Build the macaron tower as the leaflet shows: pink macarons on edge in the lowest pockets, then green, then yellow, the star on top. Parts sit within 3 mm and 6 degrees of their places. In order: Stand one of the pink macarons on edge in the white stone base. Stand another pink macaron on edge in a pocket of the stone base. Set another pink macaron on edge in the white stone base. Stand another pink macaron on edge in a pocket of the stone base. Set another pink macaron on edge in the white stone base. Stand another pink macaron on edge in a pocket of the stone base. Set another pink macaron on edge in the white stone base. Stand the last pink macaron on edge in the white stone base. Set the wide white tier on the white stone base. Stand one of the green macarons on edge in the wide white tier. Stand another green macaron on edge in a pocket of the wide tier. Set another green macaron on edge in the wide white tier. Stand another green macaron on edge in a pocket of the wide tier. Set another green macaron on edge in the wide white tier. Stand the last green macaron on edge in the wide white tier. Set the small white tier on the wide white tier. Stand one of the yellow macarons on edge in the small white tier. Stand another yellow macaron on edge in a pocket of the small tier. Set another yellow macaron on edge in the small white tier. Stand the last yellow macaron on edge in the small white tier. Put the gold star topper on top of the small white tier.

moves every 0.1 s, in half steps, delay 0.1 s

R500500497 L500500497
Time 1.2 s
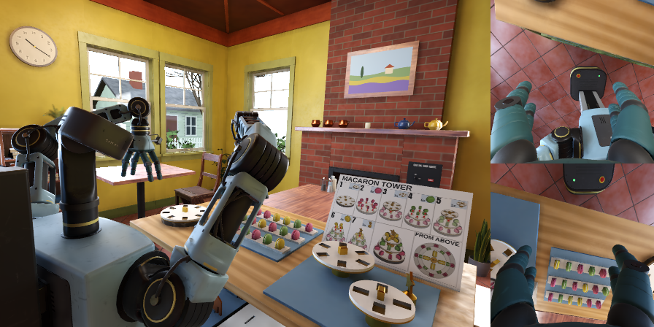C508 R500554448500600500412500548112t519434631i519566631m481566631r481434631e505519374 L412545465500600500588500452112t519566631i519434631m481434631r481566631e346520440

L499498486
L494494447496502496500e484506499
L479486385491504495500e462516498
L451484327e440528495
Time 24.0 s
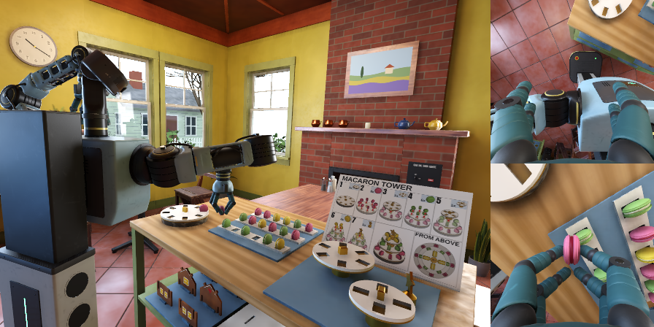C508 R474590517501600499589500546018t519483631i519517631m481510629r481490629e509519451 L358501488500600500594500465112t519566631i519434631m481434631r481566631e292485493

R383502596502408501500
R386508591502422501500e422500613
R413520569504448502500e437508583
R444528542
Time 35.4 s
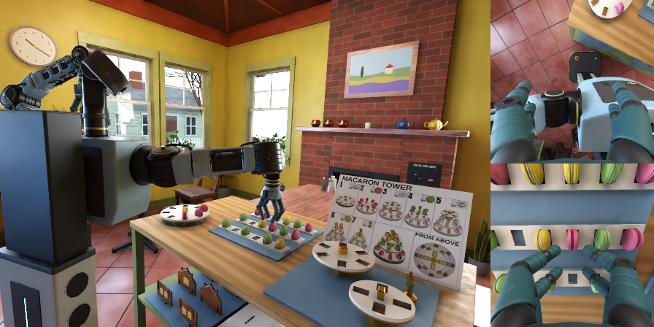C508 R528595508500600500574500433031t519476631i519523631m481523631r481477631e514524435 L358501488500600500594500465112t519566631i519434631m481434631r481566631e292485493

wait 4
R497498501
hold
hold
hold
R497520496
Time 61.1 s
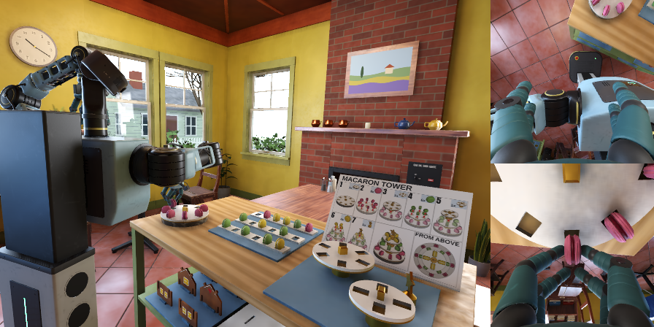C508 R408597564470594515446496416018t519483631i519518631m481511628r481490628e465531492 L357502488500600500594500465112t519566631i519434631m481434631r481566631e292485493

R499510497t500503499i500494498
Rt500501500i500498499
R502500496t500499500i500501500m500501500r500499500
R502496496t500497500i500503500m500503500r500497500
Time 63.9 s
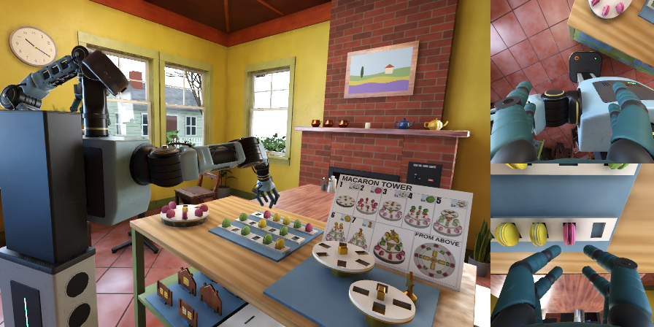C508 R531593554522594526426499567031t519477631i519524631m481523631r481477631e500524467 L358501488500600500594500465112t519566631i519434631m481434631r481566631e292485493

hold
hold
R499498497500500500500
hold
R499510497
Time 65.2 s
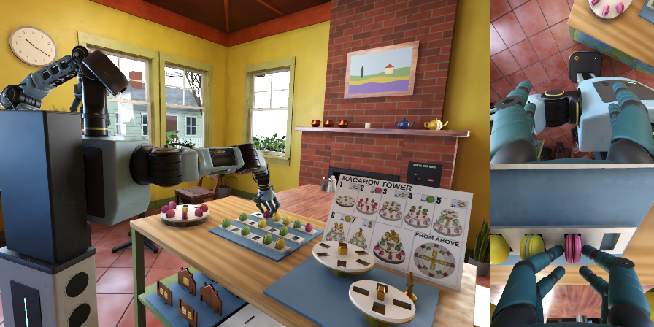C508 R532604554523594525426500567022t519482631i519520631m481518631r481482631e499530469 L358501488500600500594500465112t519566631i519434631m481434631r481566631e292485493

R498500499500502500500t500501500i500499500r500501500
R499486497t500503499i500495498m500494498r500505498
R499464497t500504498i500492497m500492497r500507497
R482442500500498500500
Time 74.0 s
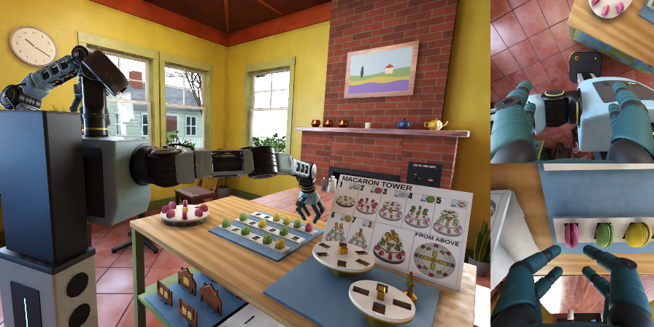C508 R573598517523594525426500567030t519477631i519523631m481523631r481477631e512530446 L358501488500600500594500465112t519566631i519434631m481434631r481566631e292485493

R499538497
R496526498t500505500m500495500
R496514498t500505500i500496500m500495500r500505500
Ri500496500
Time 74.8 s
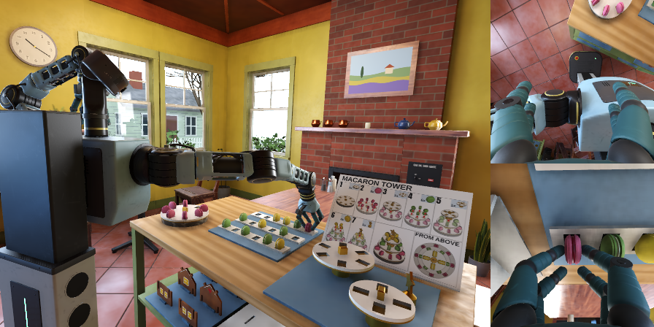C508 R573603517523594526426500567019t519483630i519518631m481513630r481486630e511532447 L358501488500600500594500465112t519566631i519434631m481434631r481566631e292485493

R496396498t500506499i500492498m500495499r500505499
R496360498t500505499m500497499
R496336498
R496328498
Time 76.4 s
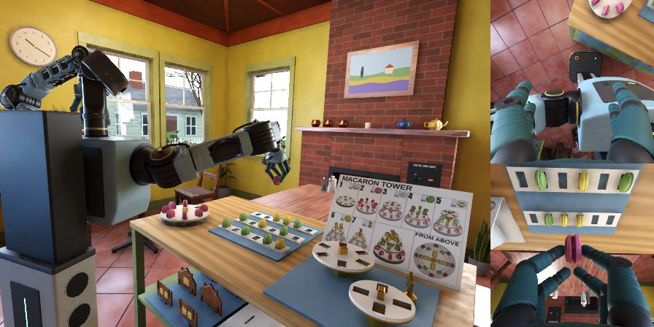C508 R532559534523594526423501564018t519484631i519518631m481510629r481490629e509510444 L358501488500600500594500465112t519566631i519434631m481434631r481566631e292485493

R341548565501492503500e475490559
R339550564501492503500e466484570
R339548564501492503500e459488578
R339548564501492503500e451494585
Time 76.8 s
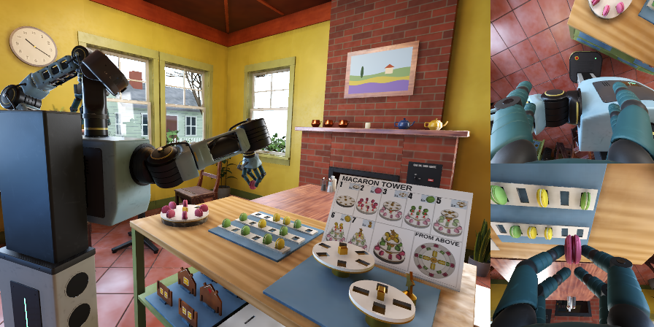C508 R506567545522594527421501561018t519484631i519518631m481510629r481490629e504507454 L358501488500600500594500465112t519566631i519434631m481434631r481566631e292485493

R339548564
R341550565501494503500
R341548565501494503500
R342550563502492501500
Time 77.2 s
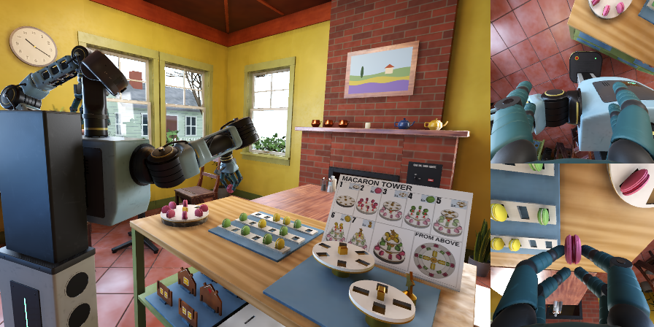C508 R480575556520594527419501558018t519484631i519518631m481510629r481490629e493508470 L358501488500600500594500465112t519566631i519434631m481434631r481566631e292485493

R339550564
R343550561502494501500
R356554556
R377558546501496503500
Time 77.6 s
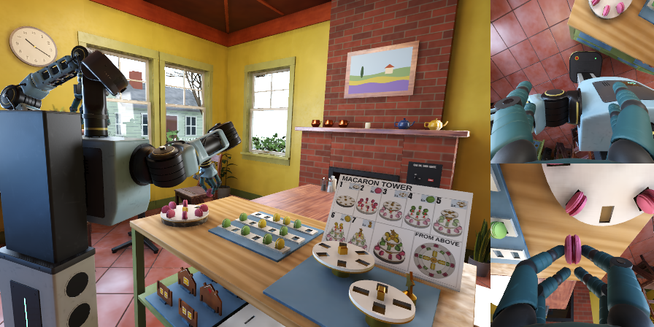C508 R455583567520594528417501556018t519484631i519518631m481510629r481490629e477513485 L357501488500600500594500465112t519566631i519434631m481434631r481566631e292485493

R416560530
R453554515
R482538505
R496520500
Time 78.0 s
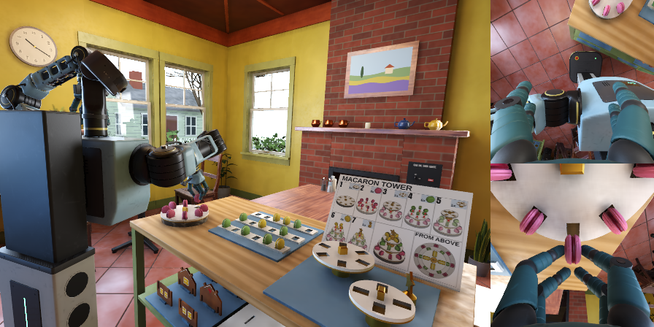C508 R444592571519594528417501555018t519484631i519518631m481510629r481490629e468520490 L357502488500600500594500465112t519566631i519434631m481434631r481566631e292485493

hold
hold
hold
hold
hold
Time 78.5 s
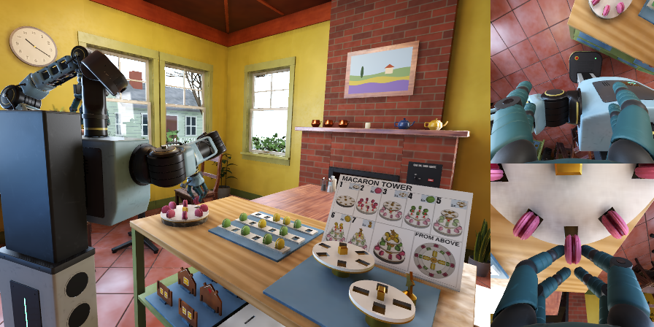C508 R444593571519594528417500555018t519484631i519518631m481510629r481490629e468520490 L357502488500600500594500465112t519566631i519434631m481434631r481566631e292485493

hold
R504500497
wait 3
R503502495502498501500
R504506495503498504500
R504514495
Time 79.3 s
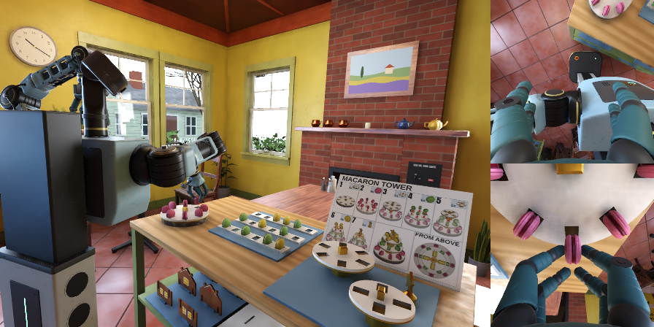C508 R444594571518594529416500555018t519484631i519518631m481510629r481490629e469521490 L357502488500600500594500465112t519566631i519434631m481434631r481566631e292485493

R504522497
R502526496e494508504
R499524497
R499516497
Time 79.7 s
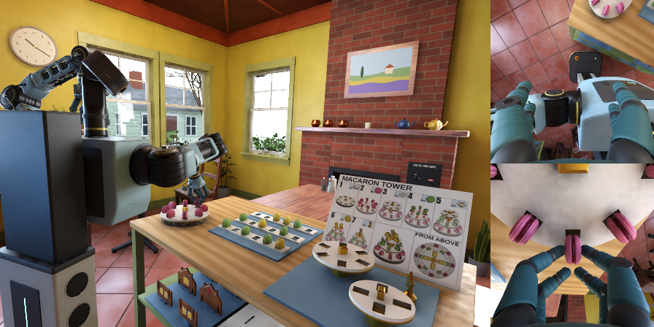C508 R444597571517594529416498554018t519484631i519518631m481510629r481490629e469522490 L357502488500600500594500465112t519566631i519434631m481434631r481566631e292485493

R501510498t500503499i500495498r500499500
Rt500501500i500498500r500499500
R502498496t500499500i500501500m500501500
R502496496t500497500i500503500m500504500r500497500
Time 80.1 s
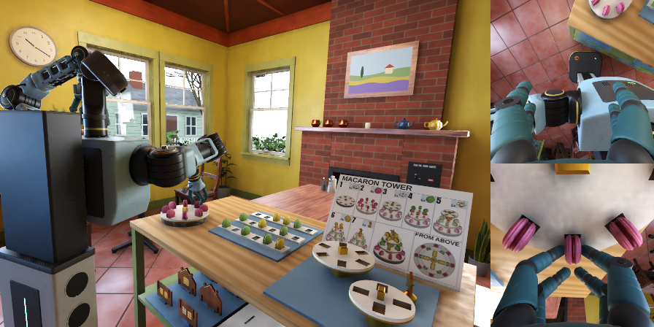C508 R444599571517594529416498554019t519483631i519519631m481510629r481489629e468522490 L357501488500600500594500465112t519566631i519434631m481434631r481566631e292485493

R501490498t500495500i500505500m500506500r500495500
R501470498t500494500i500507500m500510501r500491501
R505448494i500503500m500509502r500491502
R523434476500502500500m500507502r500492502
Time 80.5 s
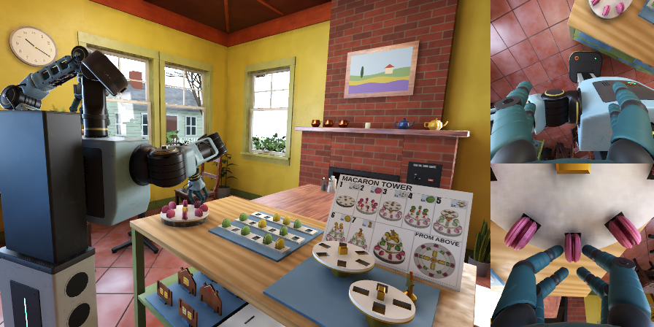C508 R444597571517594529416498554030t519478631i519524631m481517630r481484629e469520490 L357502488500600500594500465112t519566631i519434631m481434631r481566631e292485493

R548434452499504502500t500500499i500498500m500504501
R582452420496508503500t500501500
R607472396494512504500i500499500
R624486380494518504500m500501500
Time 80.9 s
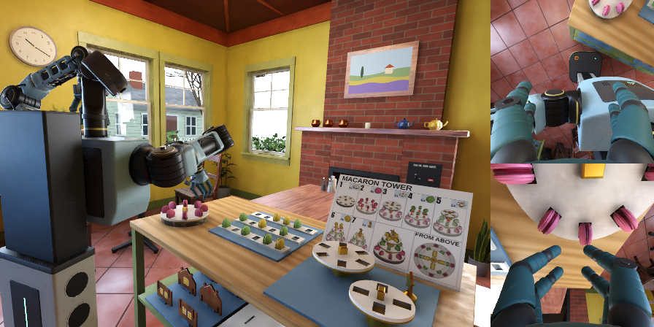C508 R453587563517594529417498556030t519477631i519523631m481522631r481478631e482512481 L357502488500600500594500465112t519566631i519434631m481434631r481566631e292485493

R628492376491520505500
R629494374491522505500e599486386
R627494373490524506500
R628496371490526506500e584520370
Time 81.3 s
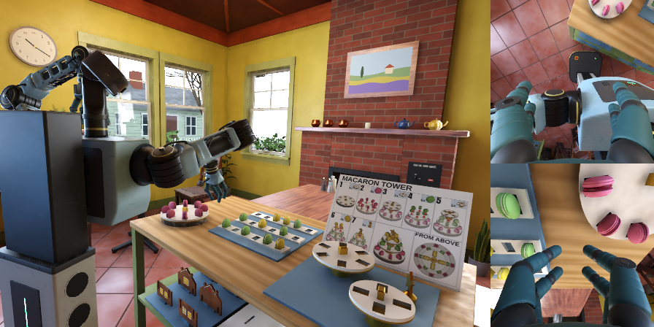C508 R475585542518595524424498565029t519477631i519523631m481523631r481477631e500509462 L357501488500600500594500465112t519566631i519434631m481434631r481566631e292485493

R628496371489526508500e577546366
R630496372489528508500e564556360
R632496373489528508500
R630496372489530508500
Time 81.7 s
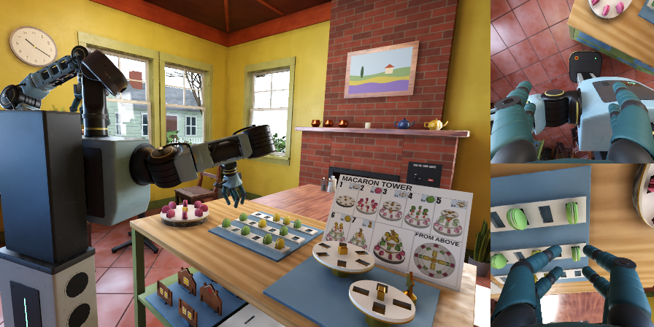C508 R496584521516597517435497576029t519477631i519523631m481523631r481477631e512517438 L358501488500600500594500465112t519566631i519434631m481434631r481566631e291485493

R628496371489530508500
R628496371489530508500
R628496371489530508500
R630496372489530508500
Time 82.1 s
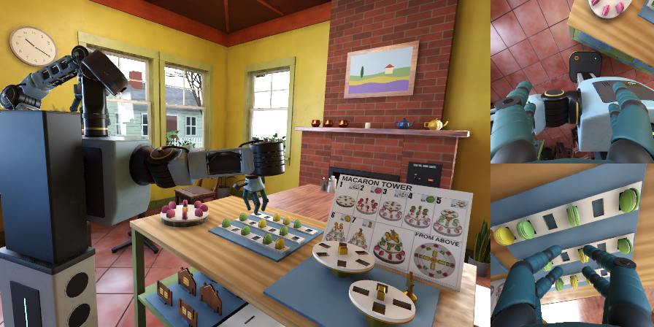C508 R518584500512599510449497586029t519477631i519523631m481523631r481477631e514526416 L358501488500600500594500465112t519566631i519434631m481434631r481566631e292485494

R629496369492528507500
R629496369492528507500
R627496369494528508500
R626496370494526508500
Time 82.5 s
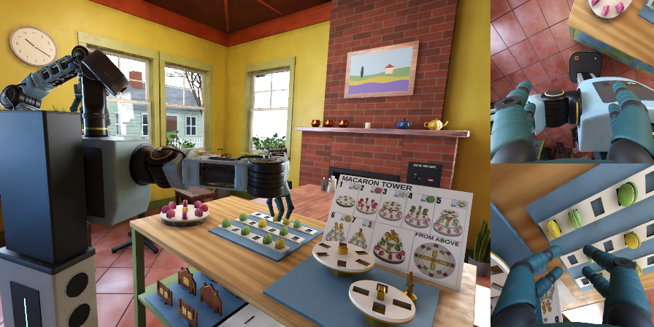C508 R540583479508600505463498593029t519477631i519523631m481523631r481477631e510534403 L358501488500600500594500465112t519566631i519434631m481434631r481566631e292485494

R626496370494524508500
R628496371495522506500
R625494372495522506500e500500504
R618494378496520505500e507494517
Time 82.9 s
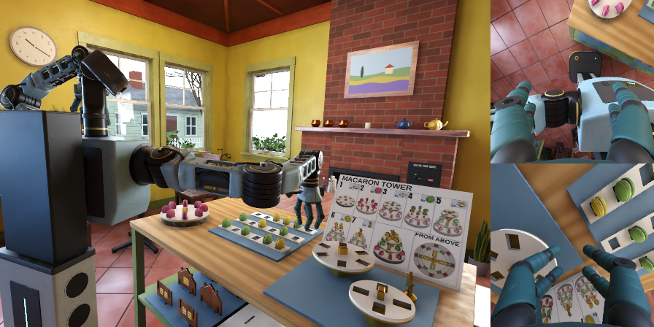C508 R561582458503600502476498597029t519477631i519523631m481523631r481477631e509535400 L358501488500600500594500465112t519566631i519434631m481434631r481566631e292485494

R607494387495516502500
R584494410496512500500
R560494436
R534496463
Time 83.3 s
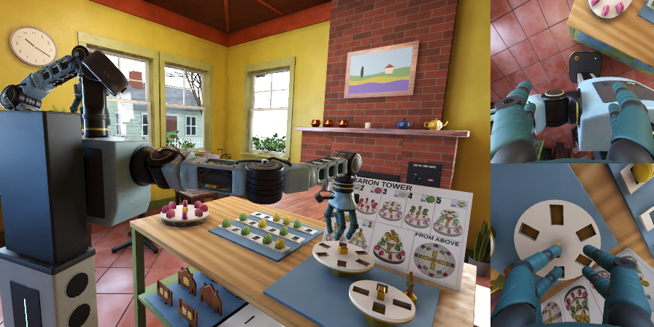C508 R578582440499600501485499599029t519477631i519523631m481523631r481477631e511533405 L358501488500600500594500465112t519566631i519434631m481434631r481566631e292485494

hold
R504498493
hold
hold
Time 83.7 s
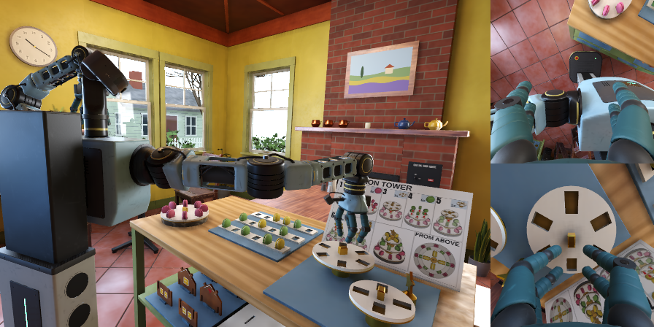C508 R581581437500600500486500599029t519477631i519523631m481523631r481477631e512532406 L358501488500600500594500465112t519566631i519434631m481434631r481566631e292485494

hold
hold
hold
R496498500
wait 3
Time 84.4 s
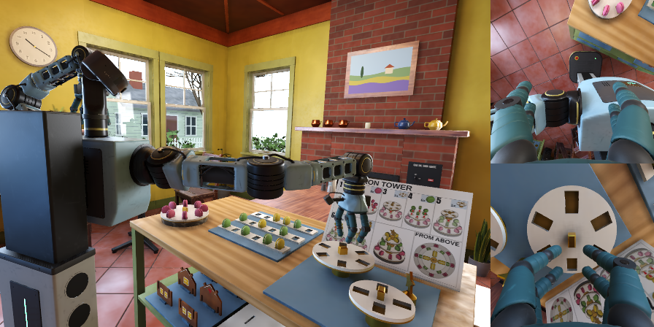C508 R581582437501600500486500599029t519477631i519523631m481523631r481477631e511532406 L358501488500600500594500465112t519566631i519434631m481434631r481566631e292485494

R496518498500502500500
R495540496
R497550496
R497548496t500506500i500494500m500494500r500505500
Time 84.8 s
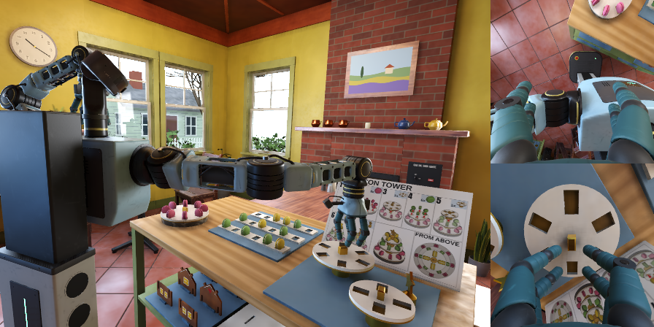C508 R581587437500600500487501599029t519477631i519523631m481523631r481477631e511533405 L358501488500600500594500465112t519566631i519434631m481434631r481566631e292485494

R498536499502500501500t500511500i500488500m500488500r500511500
R496526498t500505500i500496500m500496500r500504500
Rt500507498i500490497m500490497r500510497
Rt500504500i500495500m500496500r500504500
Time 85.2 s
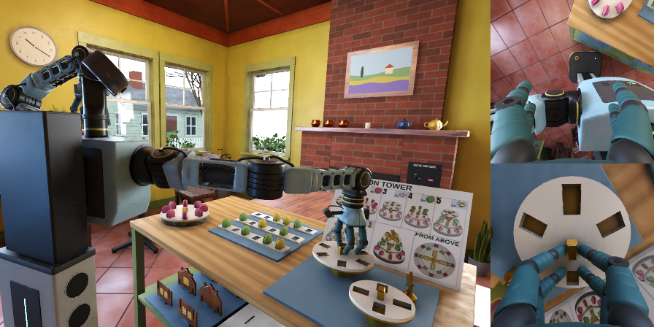C508 R581592437500600500487500599014t519485631i519515631m481515631r481485631e511533405 L358501488500600500594500465112t519566631i519434631m481434631r481566631e292485494

R498500499t500506498i500491497m500491497r500508497
Rt500513495i500481492m500483493r500517493
Rt500518490i500473484m500476486r500524486
Rt500515492i500476487m500484490r500516491
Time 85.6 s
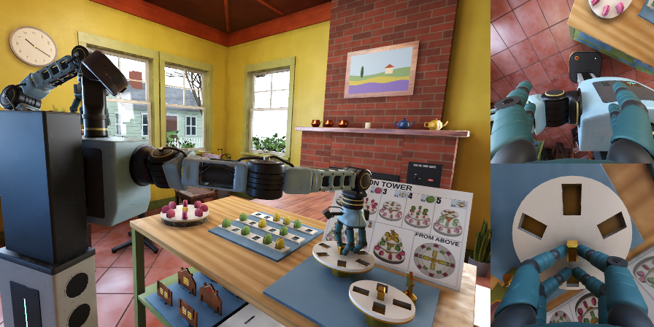C508 R581593437500600500487500599008t519488630i519512630m481505627r481495627e511533405 L358501488500600500594500465112t519566631i519434631m481434631r481566631e292485494

Rt500515493i500478489m500486493r500513493
Rt500514494i500479490m500488494r500512494
hold
R498492499t500513495
R498474499i500480491m500488494r500511495
R495454502
R477436515500496500500i500481491m500489495
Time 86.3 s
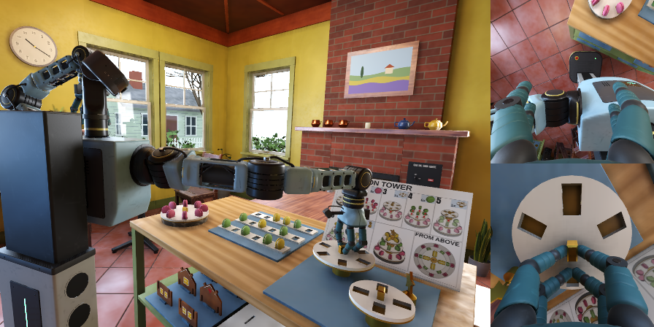C508 R581590437500600500486500599008t519488630i519513631m481505628r481494628e511533405 L358501488500600500594500465112t519566631i519434631m481434631r481566631e292485494

R455430532500490500500t500512495m500490495r500510495
R422438560500480500500t500511496i500482492m500491496r500509496
R392452583499468502500i500483492m500492496r500508496e486520473
R373464600499456502500t500510496i500484493r500507497
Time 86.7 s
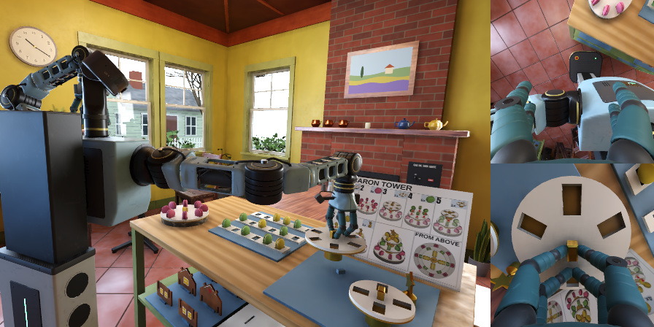C508 R571580446501600500477500597008t519488631i519513631m481506628r481494628e509535400 L358501488500600500594500465112t519566631i519434631m481434631r481566631e292485494

R362472608499448502500i500485493m500493497
R357478610499442502500t500509496i500486494m500494497r500506497
R354482611501438503500r500505497
R351484612501432503500t500508497m500495498r500505498
